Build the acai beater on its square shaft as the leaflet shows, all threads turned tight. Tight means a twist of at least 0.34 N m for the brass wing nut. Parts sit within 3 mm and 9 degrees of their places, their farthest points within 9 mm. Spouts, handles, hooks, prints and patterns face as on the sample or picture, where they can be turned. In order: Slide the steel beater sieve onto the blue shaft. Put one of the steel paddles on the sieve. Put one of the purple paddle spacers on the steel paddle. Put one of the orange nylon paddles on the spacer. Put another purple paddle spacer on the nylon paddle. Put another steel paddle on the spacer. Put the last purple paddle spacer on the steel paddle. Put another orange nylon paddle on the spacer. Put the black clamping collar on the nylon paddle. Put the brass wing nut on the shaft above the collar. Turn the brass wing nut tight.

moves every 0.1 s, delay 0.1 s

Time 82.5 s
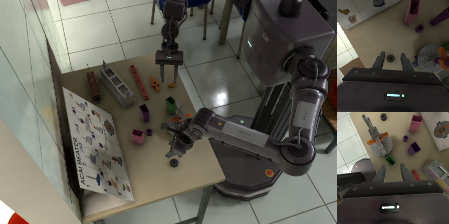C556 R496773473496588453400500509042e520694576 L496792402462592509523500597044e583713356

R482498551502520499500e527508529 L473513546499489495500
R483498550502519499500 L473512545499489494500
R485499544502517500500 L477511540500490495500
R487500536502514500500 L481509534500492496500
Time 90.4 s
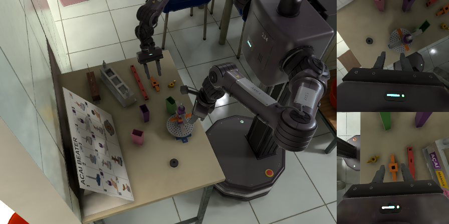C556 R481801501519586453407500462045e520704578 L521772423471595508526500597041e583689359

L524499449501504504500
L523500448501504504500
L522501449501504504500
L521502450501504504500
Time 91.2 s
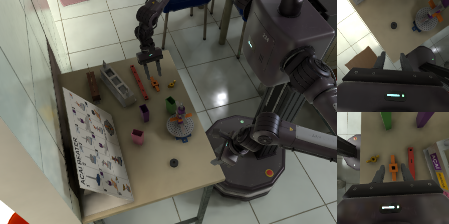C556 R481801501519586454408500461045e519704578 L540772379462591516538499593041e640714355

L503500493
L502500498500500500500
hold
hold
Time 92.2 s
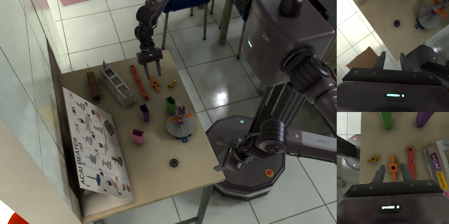C556 R481801501519586454408500461045e519704578 L541772377461591517538500592041e641715355

hold
hold
R501509500
R501518500
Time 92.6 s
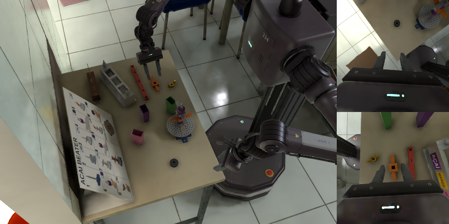C556 R481801501519586454408500461045e519704578 L541772377461591517539500592041e641715355

R502523500
R501522501500501501500
R501517501
R501511501500500500460
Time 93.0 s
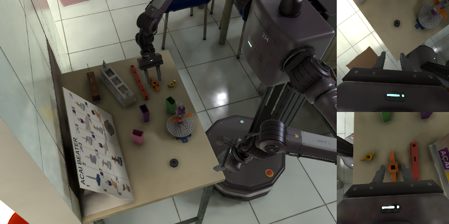C556 R481811501519587454407500462045e517708575 L541772377461591517539500592041e641715355

R501506500500500500460
R501502500500500500460
hold
R501499501
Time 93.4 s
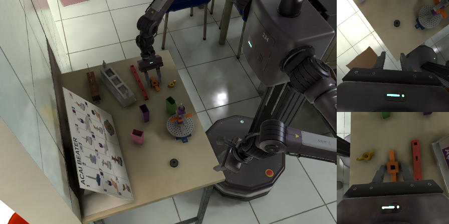C556 R481814501519587454408500462030e517709574 L541772377461591517539500592041e641715355

R501499501500500500470
R501497501
R502487499500502500500
R503476495500504500500
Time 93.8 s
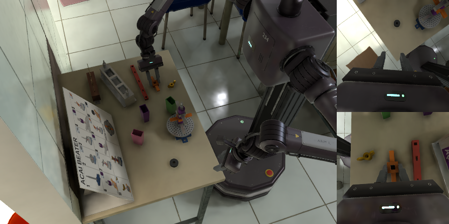C556 R481812501519587454407500463029e517708576 L541772377461591517539500592041e641715355

R507470487500511500500
R512468478500519500500
R514468473500524500500
R515468471499526500500
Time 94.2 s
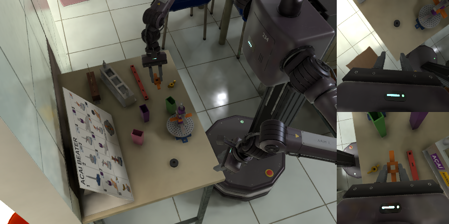C556 R486798492506587451401500488029e523706582 L541772377461591517539500592041e641715355

R515470470499527500500e504495504
R516471470500527500500e497493496
R516472470500527500500e490490487
R516472471500527500500
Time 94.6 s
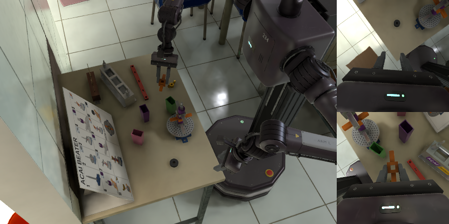C556 R491787481488587452403500523029e523704583 L541772377461591517538500592041e640716355

R516473472500527500500
R516473472500528500500
R517473472500528500500
R517474472499528500500
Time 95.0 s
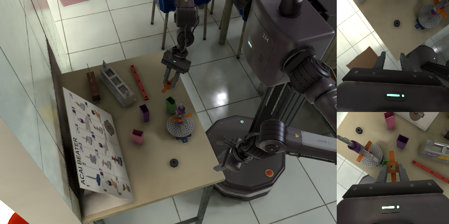C556 R498775468469587461420499561029e515698570 L541772377461591517538500592041e640716355

R517474472499528499500e485467428
R518475473500528499500e497456424
R517477477500525500500e511453430
R514481481500521500500e519459444
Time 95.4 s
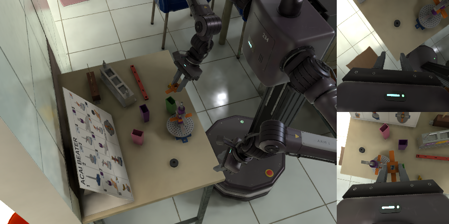C556 R505764456456587476451500587029e509682540 L541772377461591517539500592041e640715355

R510487488500515500500e517472463
R506492494500509500500e511485477
R503496498499505500500e505494489
Re502498496
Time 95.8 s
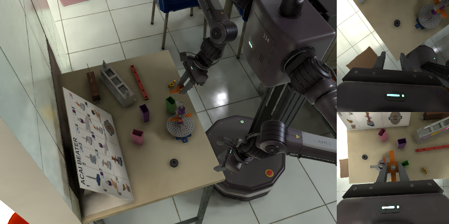C556 R509759450452586485469499595029e516669523 L541772377461590517539500592041e640715355

hold
hold
R502500489e505496488
R503500478500500499500e511491477
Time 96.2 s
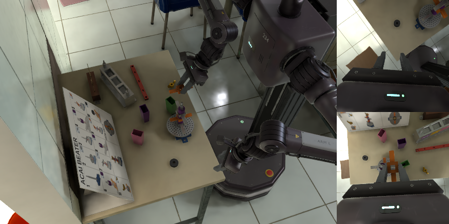C556 R509759450452586485470500595029e517669522 L541772377461591517539500592041e640715355

R503502474e510495474
R503504477
R502507487
R501509497
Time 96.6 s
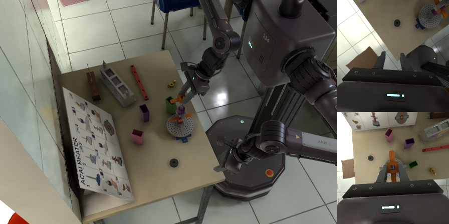C556 R510761438453587486470500595029e521667510 L541772376461590517538500592041e640715355

R500508502
R500507502
R501509501
R501513501
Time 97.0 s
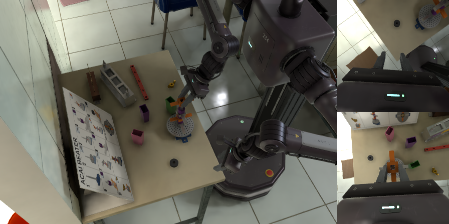C556 R510765438453587485470500595029e520669509 L541772377461591517539500592041e640715355

R501515501
R501515501
R501514502
R501511502
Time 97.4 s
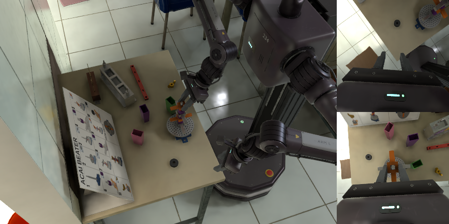C556 R510771438452587485470500596029e519672507 L541772377461591517538500592041e640715355

R501506501
R501501501
hold
hold
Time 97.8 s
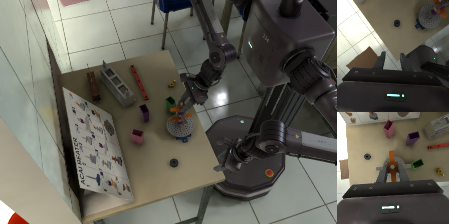C556 R510774439452587485470500596029e518674506 L541772377461591517539500592041e640715355

R501499501500499500513 L493506506499499498500
L484513510498498495500
R501498500 L474520515497497492500
L468525518496496490511
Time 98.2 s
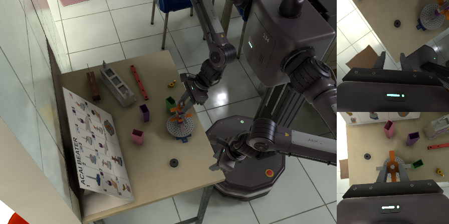C556 R510774439453587485470500595030e518674506 L536776379465593514537499593041e634711353

L464529521495495488500
R500497502 L462530522495495488500
R501488502 L461530523496495488500
R501478502 L462529523496495488500
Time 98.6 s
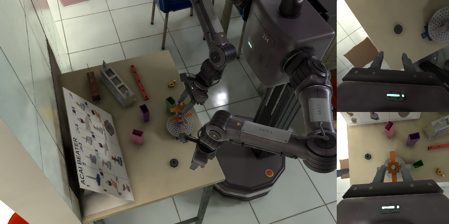C556 R510772438453587485470500595042e518674506 L519790388482598506530499596052e599699352

R501472503 L467525521497496490500
R500471506500499500500e504485514 L473520518497496492500
R496479515500496499500e500488525 L481514513498497494500
R491490526500493499500 L488508508499499496500
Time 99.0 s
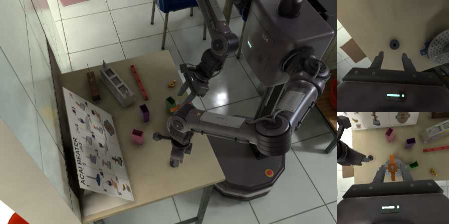C556 R509760441454587484467500594042e520667514 L504801396498600501523499597052e566700367

R486499538500490499500 L495504504
R483503546501487498500
R483505549501486498500 L501499502
R483507549501486499500
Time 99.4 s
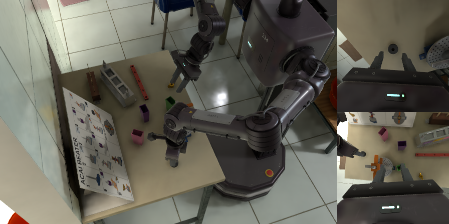C556 R502761460459588477450500587042e516669542 L503803397500600501523499597052e564701369

R483508549501486499500e509519571
R482509550501486498500e517523570
R483510549501486499500e521530565
R484511549501486499500e523540560
